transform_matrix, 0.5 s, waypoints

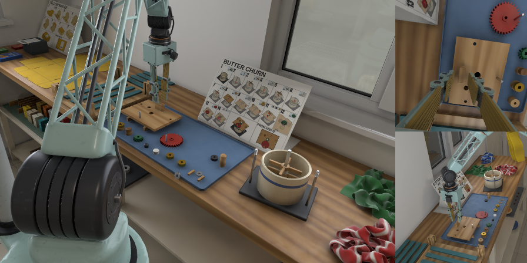R 730 527 101, 0 -1 -100, -100 1 0, 38. Base. Camera -148 -395 716, 67 53 -53, 65 -76 7
matrix: -0.009 -1.000 0.000 0.730 -1.000 0.009 -0.006 0.527 0.006 0.000 -1.000 0.101; gripper: 0.038
base: 0.000 0.000 0.000

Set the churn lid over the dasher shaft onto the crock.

matrix: -0.009 -1.000 -0.004 0.729 -1.000 0.009 0.003 0.526 -0.003 0.004 -1.000 0.061
